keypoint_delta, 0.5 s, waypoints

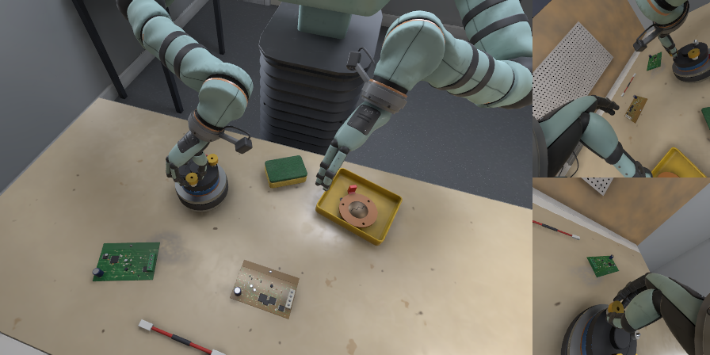R -143 492 338, 1 100 0, -92 1 -39, 17, tips 14 25 104, 18 54 105, 3 54 105. L 134 400 309, -1 100 -1, 63 1 77, 81, tips 13 16 100, 18 -95 101, 3 -95 102. Base. Camera 1353, 1 82 57, 100 -2 0

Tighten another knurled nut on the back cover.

R500498501486501489511501511t502520493i499485495m500494497 L500500501497500495502500502t500500500i500499499m500500500 B500500500
